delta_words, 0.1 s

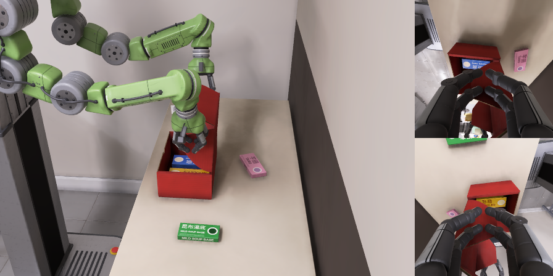R -46 707 1129, 6 93 35, -98 0 17, 4, tips 18 -10 147, 18 10 146, -18 10 147, -18 -10 146. L -22 707 1425, 0 93 -36, 100 0 0, 4, tips 18 10 146, 18 -10 147, -18 -10 146, -18 10 147. Base. Camera 929, 0 52 86, 100 0 0

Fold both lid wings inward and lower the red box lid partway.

R right 1 away 1 tipaway 0 open 6t500495499i500506500m500508500r500495500 L right 1 tipaway 0 open 7t500506500i500494500m500493501r500506500 B500500500
